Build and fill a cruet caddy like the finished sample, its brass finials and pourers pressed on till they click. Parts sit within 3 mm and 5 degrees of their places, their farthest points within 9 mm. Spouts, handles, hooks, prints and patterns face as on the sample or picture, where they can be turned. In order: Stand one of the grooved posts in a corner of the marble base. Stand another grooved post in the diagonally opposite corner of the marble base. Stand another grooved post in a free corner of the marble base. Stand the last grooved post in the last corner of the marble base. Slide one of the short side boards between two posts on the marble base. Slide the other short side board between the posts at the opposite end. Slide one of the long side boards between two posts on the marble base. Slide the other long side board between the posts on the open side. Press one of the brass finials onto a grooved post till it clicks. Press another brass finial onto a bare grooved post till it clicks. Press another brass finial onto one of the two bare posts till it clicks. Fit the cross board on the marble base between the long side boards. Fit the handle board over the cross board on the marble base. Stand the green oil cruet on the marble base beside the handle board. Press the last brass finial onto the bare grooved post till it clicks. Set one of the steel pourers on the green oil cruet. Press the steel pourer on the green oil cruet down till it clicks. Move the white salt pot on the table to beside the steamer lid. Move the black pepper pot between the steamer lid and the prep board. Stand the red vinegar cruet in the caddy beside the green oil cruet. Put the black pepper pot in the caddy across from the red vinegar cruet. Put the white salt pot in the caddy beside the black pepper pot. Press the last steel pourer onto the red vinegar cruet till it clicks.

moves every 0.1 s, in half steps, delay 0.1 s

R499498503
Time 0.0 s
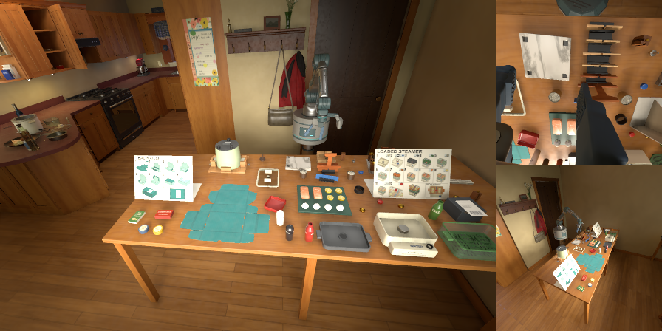C533 R615677594500600500592500461090e626561674

E490490
E464467
E433438
E411417
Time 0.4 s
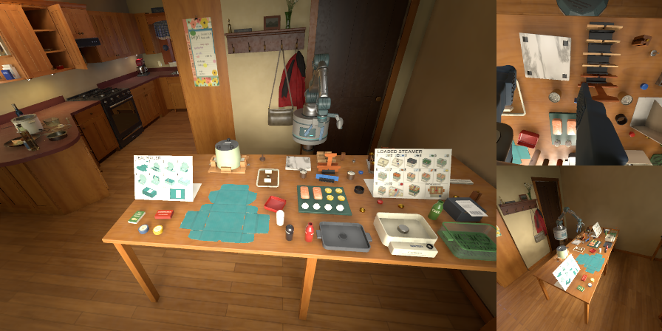C533 R615677594500600501592500461090e626561674

E409415
E431435
hold
hold
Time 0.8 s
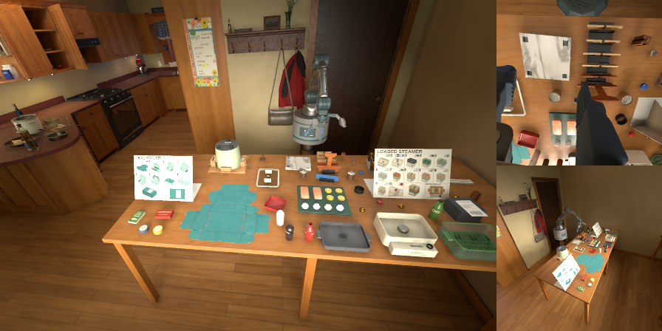C533 R615677594500600501592500461090e626561674

hold
hold
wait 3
E499509
E495530
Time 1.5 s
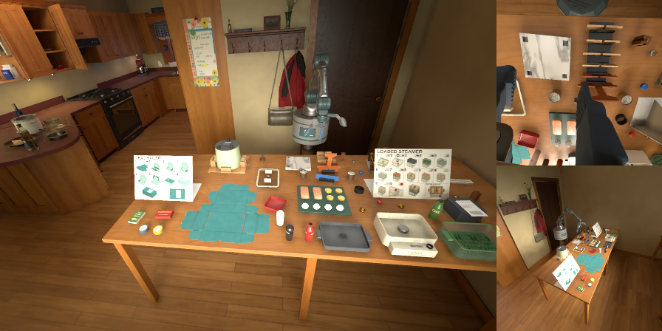C533 R615677594500600501592500461090e626561674

E491562
E485595
E481624
E479643
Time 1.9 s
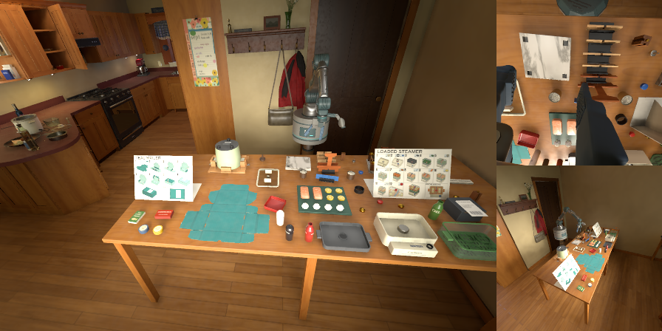C533 R615677594500600501592500461090e626561674

E478650
E479644
E481627
E485598
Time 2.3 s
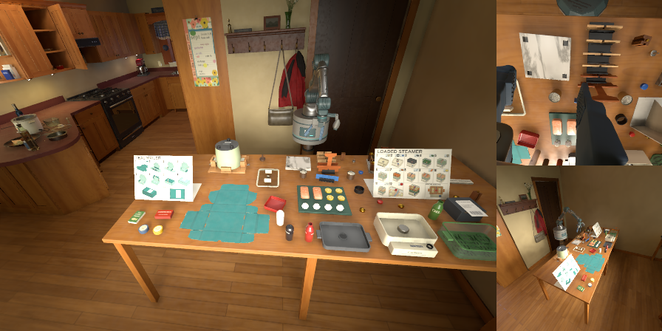C533 R615677594500600501592500461090e626561674

E490563
hold
hold
hold
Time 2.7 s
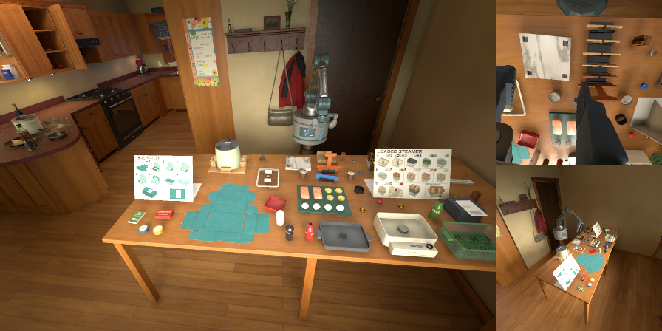C533 R615677594500600500592500461090e626561674

hold
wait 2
E501499
E514492
E542478
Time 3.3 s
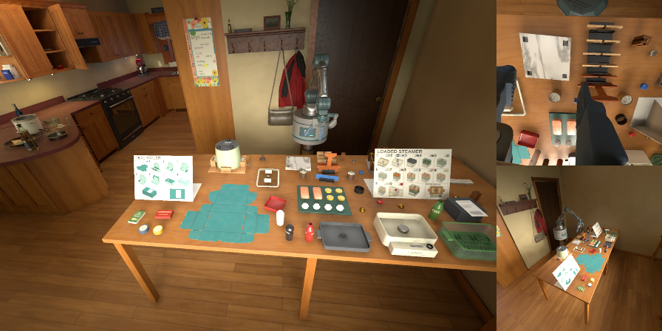C533 R615677594500600501592500461090e626561674

E575462
E601448
E611443
E600449
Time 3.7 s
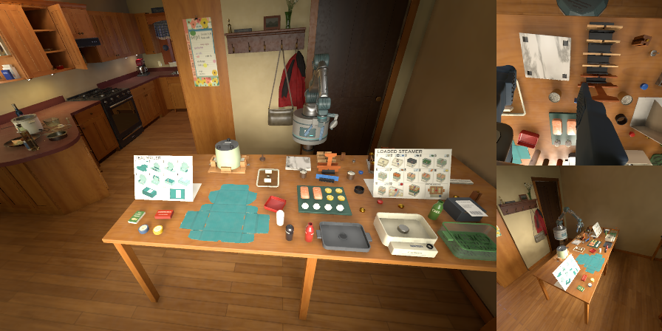C533 R615677594500600501592500461090e626561674

E570464
hold
hold
hold
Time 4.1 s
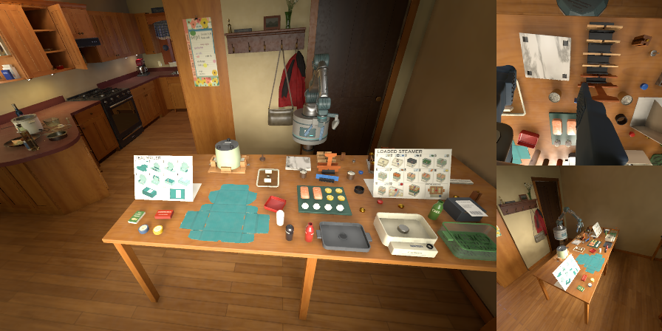C533 R615677594500600500592500461090e626561674

hold
hold
hold
R517504508500500500497
R536512513500500500490
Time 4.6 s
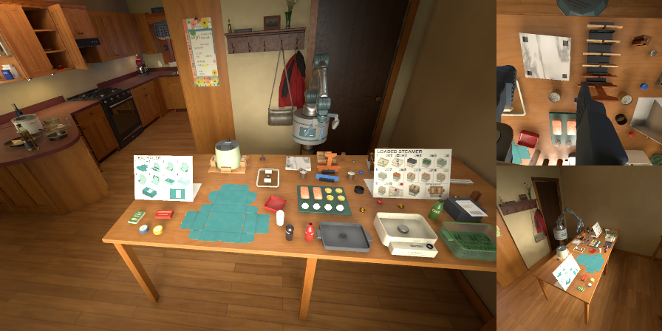C533 R616678595500600501592500461090e627561674

R557520517
R575528522500498500481
R592536526
R602540531498498501491
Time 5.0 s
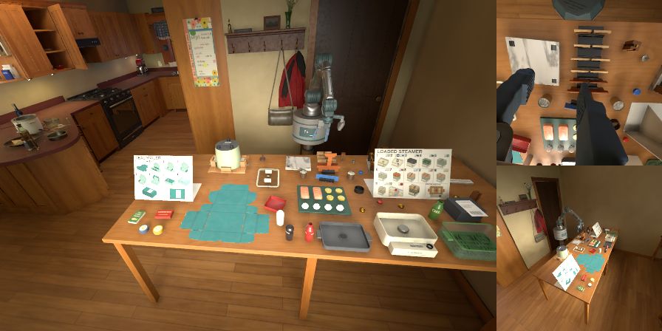C533 R628683598500600501592500462070e631560674

R606542531497498499500
R606542532499498498490
R606544532
R605544531499498498489
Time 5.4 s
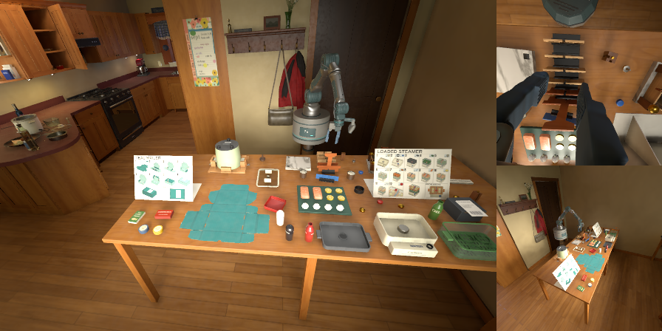C533 R650692604499600500593501463051e642561673

R603544531499496498500
R595544529
R576544524
R551542517
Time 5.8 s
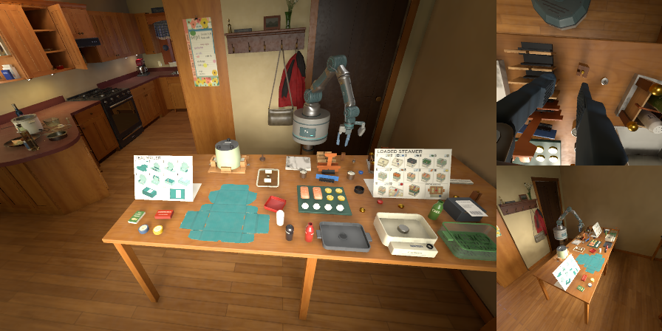C533 R672702610499600500593501464040e654565671

R523534508
R506522504
R499510503
hold
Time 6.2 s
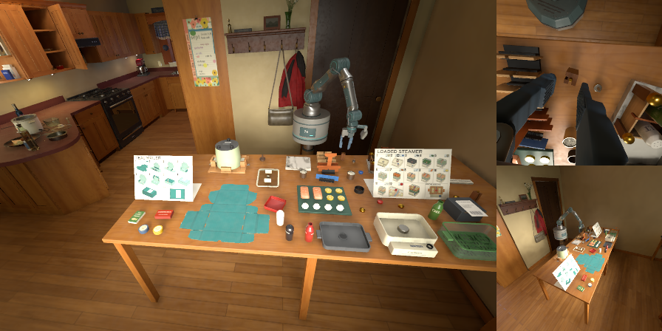C533 R676709611500600500593500464040e658569668

hold
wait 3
R497494503
R498494505
hold
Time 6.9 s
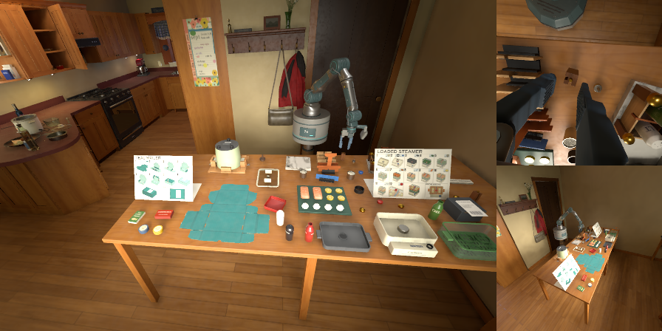C533 R676709611500600500593500464040e658569668

hold
hold
R496514501500498500500
R494532502
R494548502500498500500
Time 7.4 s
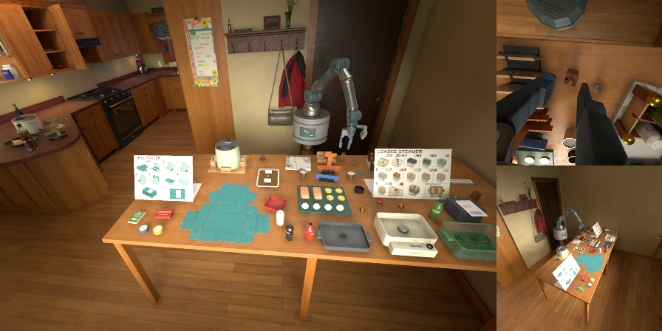C533 R676710612500600500594500465040e658570667

R497554503
R499554503
R499550503500500500494
R497536503
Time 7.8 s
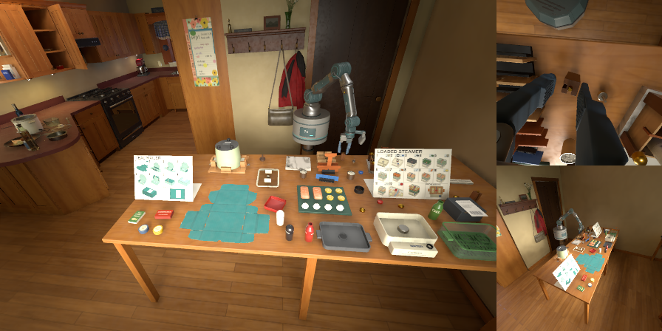C533 R675721612500600500594500466040e660577661

R495522504
R495508504
hold
hold
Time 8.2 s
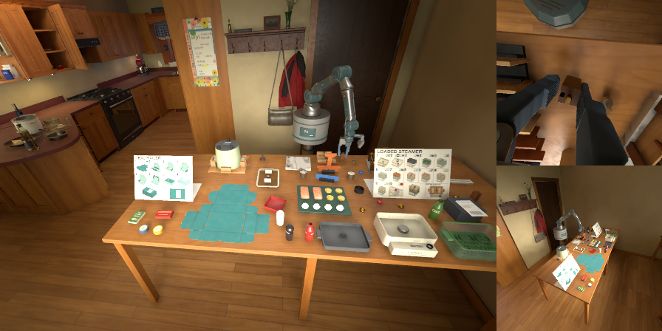C533 R675728612500600500594500466034e660581658

R499496503498500501466
hold
hold
hold
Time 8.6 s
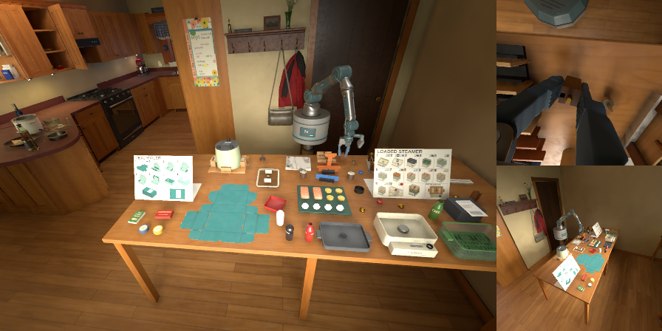C533 R675727612500600500594500465027e660581659

hold
hold
R500478500
R498456501
R492430503
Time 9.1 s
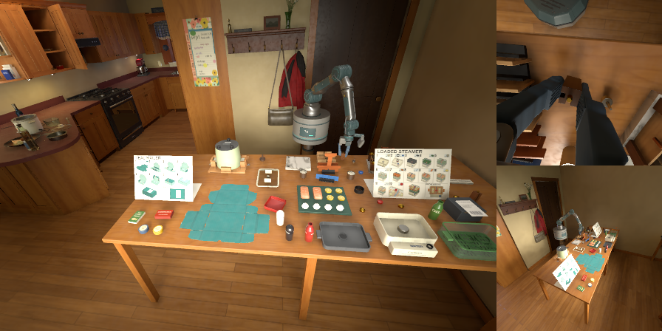C533 R675723612500600500594500466027e660578661

R483416506
R460416508
R435426509502498499500
R408448510502494499500
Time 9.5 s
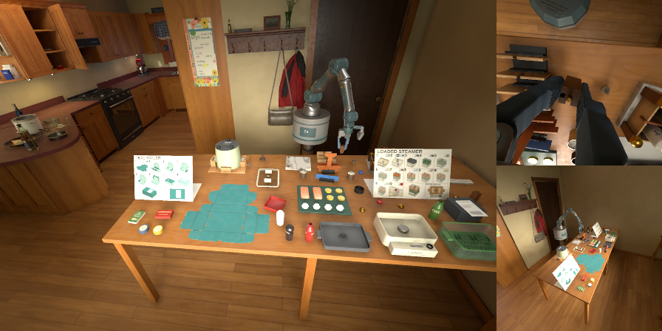C533 R667707613500600499594500466027e653566669

R391470512501490502500
R381486516501490502500
R379490516501492502500
R377492514499492502500
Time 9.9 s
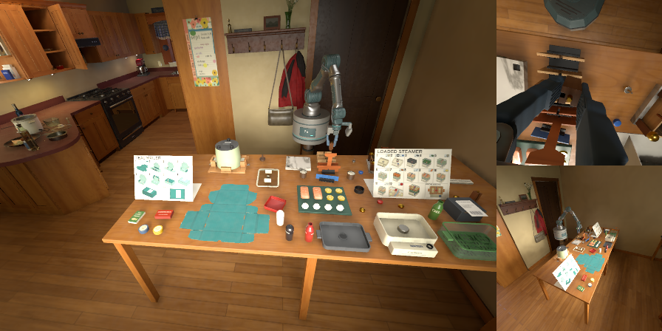C533 R646703615501600500596499472027e643563671

R377494515499492502500
R378496515501490502500
R384500515500490502500
R402516513
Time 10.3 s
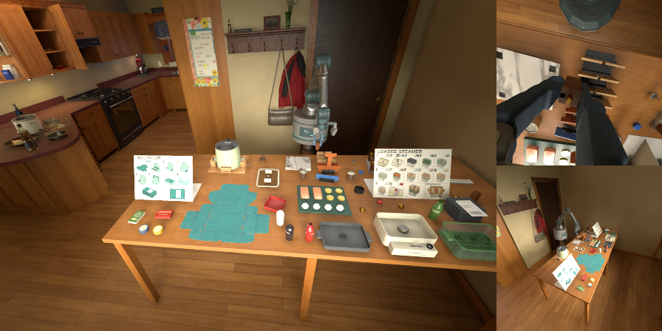C533 R618703618501600500598499479027e626561674

R424532510
R456550505498498502500
R484558501
R500550500
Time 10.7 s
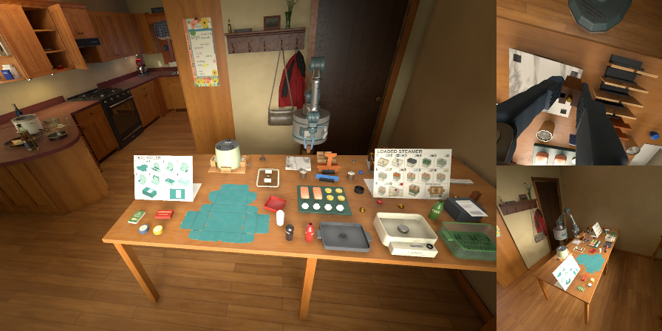C533 R608712619500600499598500481027e619567669

R502532502
R500512502500500500500
hold
hold
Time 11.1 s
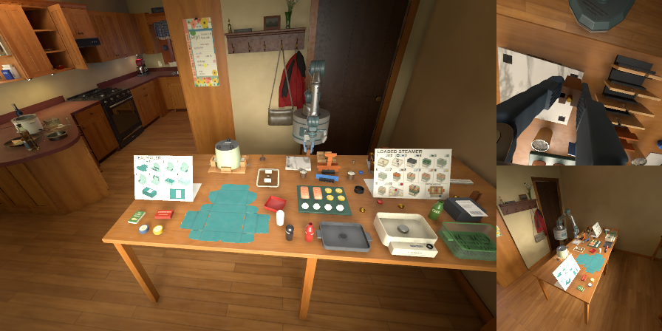C533 R608717619500600499598500481027e619570666

hold
R500498502
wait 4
R500500502
R499504504
R499506504
R499508504
R500508502
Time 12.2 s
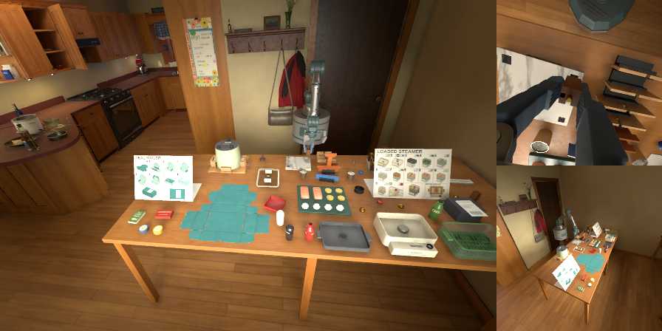C533 R608718619500600500598500481027e618570665

R500508500
R500508500
R500508502
R500508502
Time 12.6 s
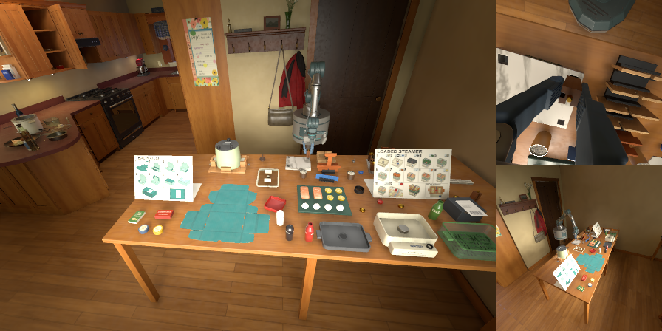C533 R608720619500600500598500481027e618572664

R500508502
R498508502
R499508504
R500508502
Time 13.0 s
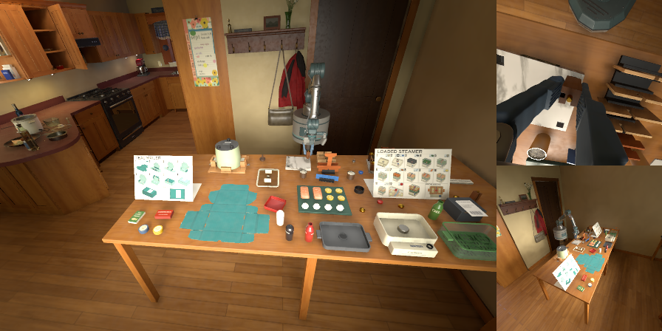C533 R608722619500600500598500481027e618573663

R500510502
R500512502
R500514502
R500516502
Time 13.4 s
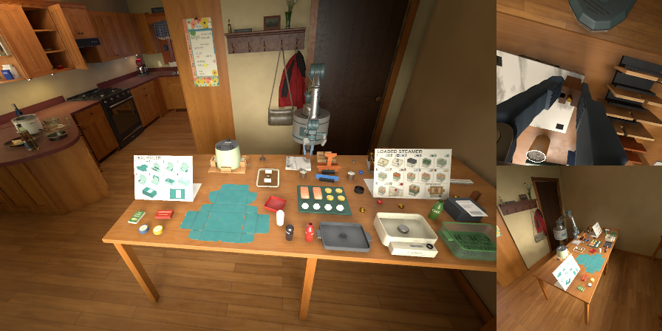C533 R608724619499600500598500481027e618574662

R500518502
R500518502
R500518502
R500516502
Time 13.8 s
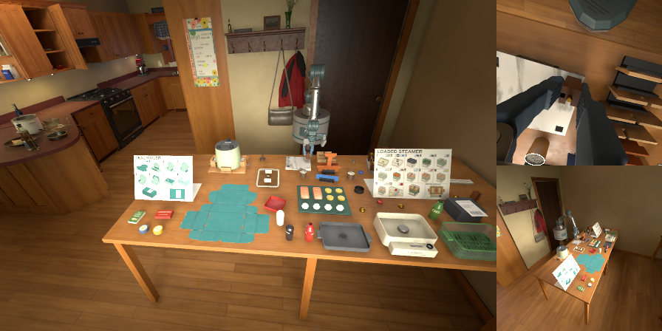C533 R608726619499600500598501481027e618576661

R500498502500500500500
hold
hold
hold
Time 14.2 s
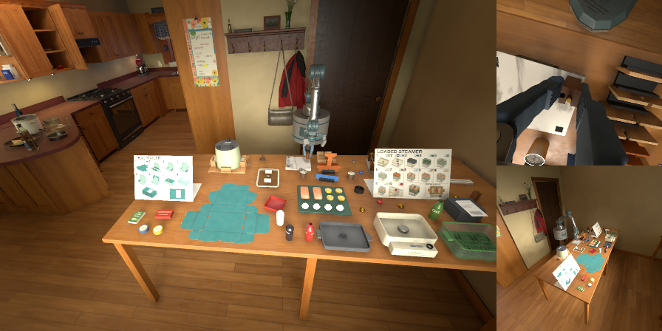C533 R608726619499600500598501481027e618576661

hold
hold
R500498502500500498510
R500498502500500498508
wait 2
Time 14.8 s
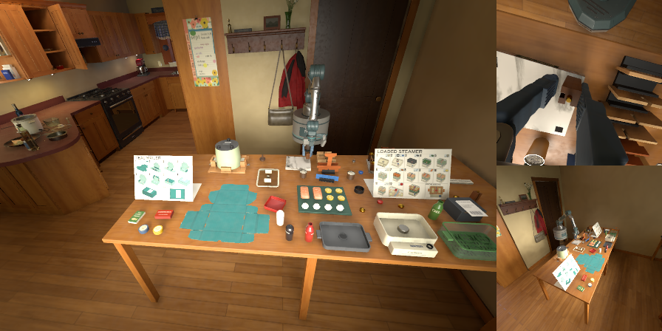C533 R608726619500600500598500481037e617576661

hold
hold
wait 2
R502482502
R502466502
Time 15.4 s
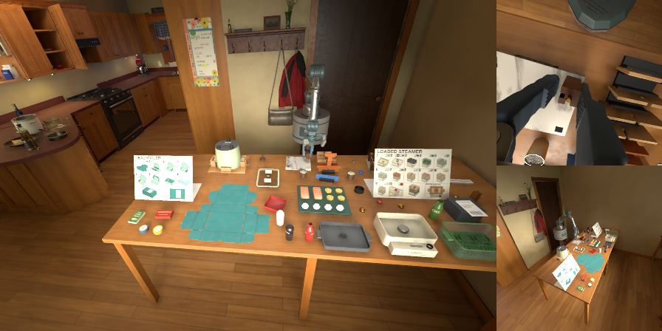C533 R608725619500600500598500481035e617576661

R502446502
R501436504
R500436502
R500448502
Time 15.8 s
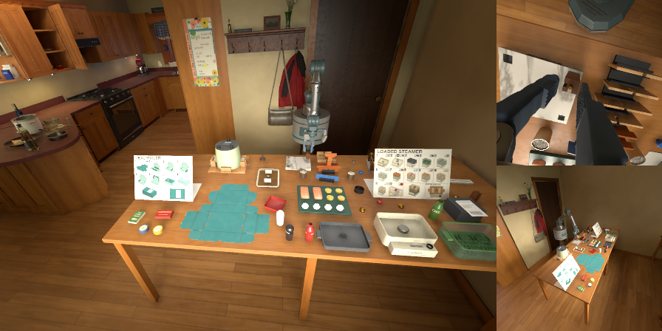C533 R608713619500600499598500481035e619567668

R500470502
hold
hold
hold
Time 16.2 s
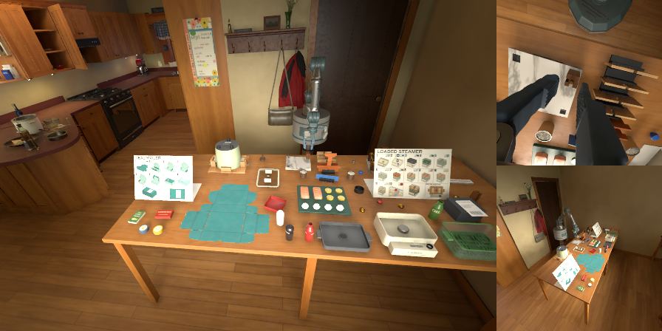C533 R608709619500600500598500481035e620565670

hold
B501506500
B502516500
B504527500
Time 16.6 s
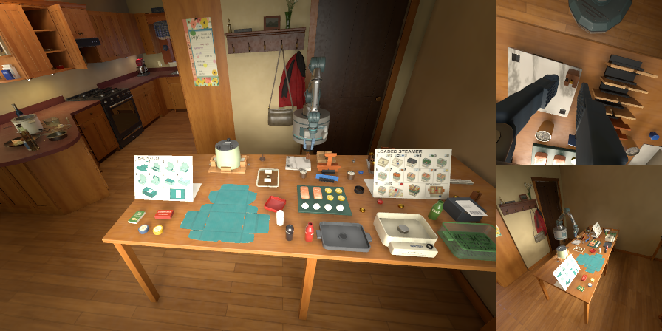C533 R609709618500600499598499481035e620565670

B506538500
B508547500
B509555501
B510561501
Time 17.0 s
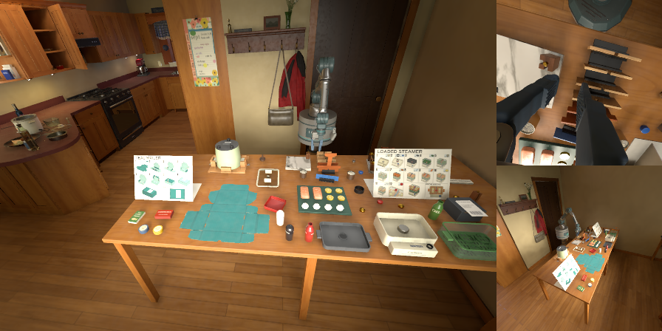C533 R624709609500600500598500481035e633565662

B510566500
B511568500
B511568501
B510566501
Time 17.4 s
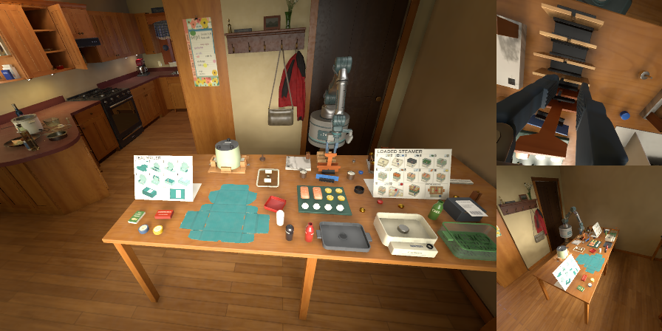C533 R648709594500600500598500481035e656565647

B509562500
B509556500
B508548501
B506539501
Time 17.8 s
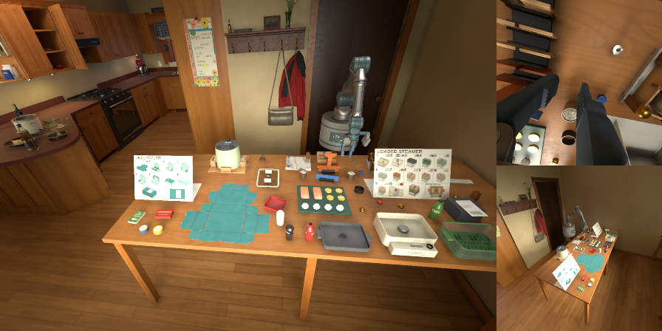C533 R672709579500600500598500481035e683565631

R496496503 B504528500
B503517500
hold
hold
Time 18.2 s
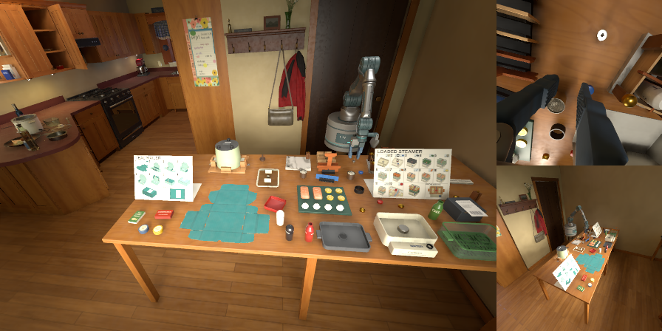C533 R679709575500600500598500481035e690565627

hold
hold
hold
hold
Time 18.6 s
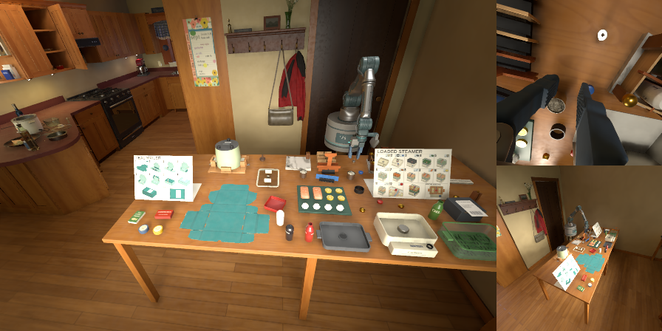C533 R678709575500600500598500481035e690565626

hold
R512486500
R527474495
R554472485500496500500
R577480477500492500500
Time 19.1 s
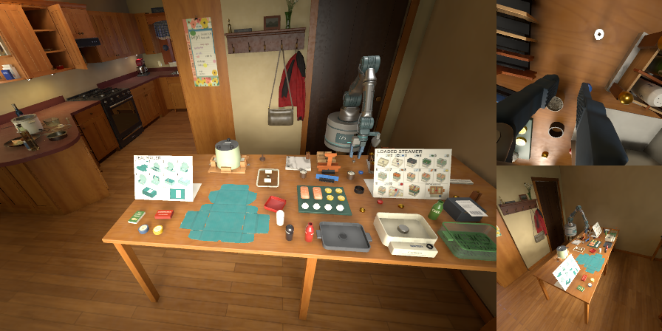C533 R681707574500600500598500481035e692564628

R600486471500486500500
R612488467500484500500
R617488468500482500500
R617490469500484498503
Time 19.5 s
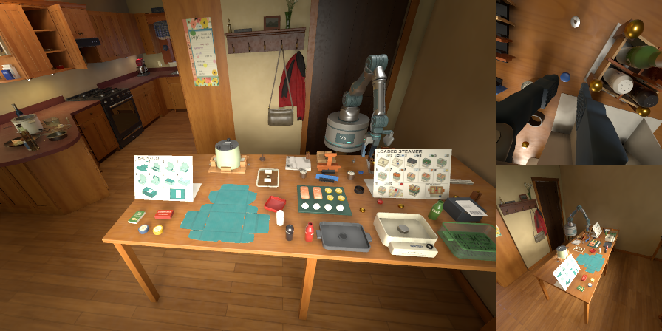C533 R700704568499600500599500489035e703563626

R618492473500484498500
R619492476498486498500
R620494482498486498500
R612494487500486498500
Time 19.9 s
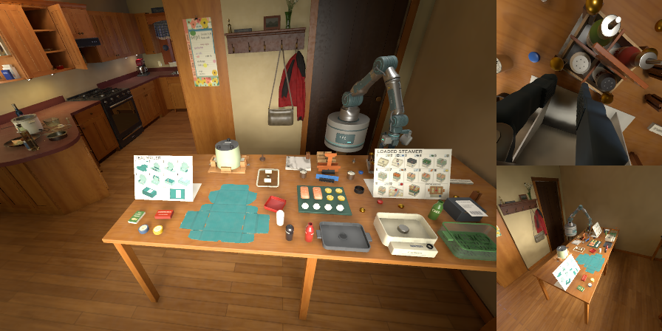C533 R729702561499600500600501502038e720567624

R570496494
R524496499
hold
hold
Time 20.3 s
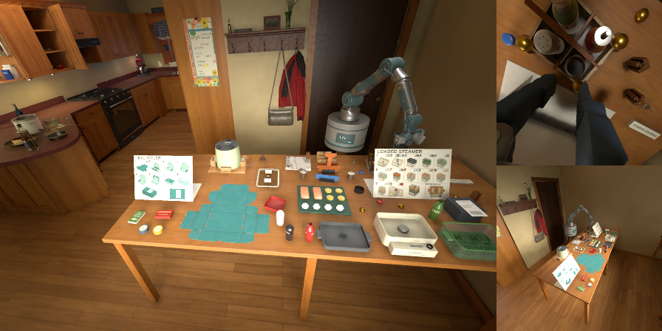C533 R741702560500600500600500507038e724568624

R520500503500494500500
R546504503500486500500
R576510504498480500500
R596512505498474500500
